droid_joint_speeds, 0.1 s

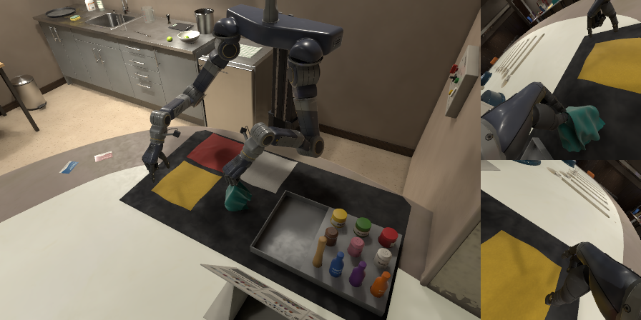R joints 33 41 -58 74 35 -59 10, 604 -136 77, -2 12 -99, 97 25 1, 58, tips 15 -3 125, 15 97 126, 7 43 74, -10 40 66, -22 39 60. L joints 56 23 -57 110 29 -83 -9, 475 195 142, 2 0 -100, -93 37 -2, 0, tips 15 -39 125, 16 -52 126, 6 -45 62, -10 -43 56, -22 -42 51. Torso joints 791. Base. Camera 1011 797 989, -51 -53 -67, -69 72 -4

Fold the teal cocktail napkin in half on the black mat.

[0.00, 0.00, 0.00, 0.00, 0.00, 0.00, 0.00, 0.39, 0.000, 0.000, 0.000, 0.000, 0.000, 0.000, 0.000, 0.000, 0.000, 0.000, 0.000, 0.000, 0.000, 0.000, 0.000, 0.00, 0.00, 0.00, 0.00, 0.00, 0.00, 0.00, 0.99, 0.000, 0.000, 0.000, 0.000, 0.000, 0.000, 0.000, 0.000, 0.000, 0.000, 0.000, 0.000, 0.000, 0.000, 0.000, 0.000, 0.000, 0.000, 0.00]
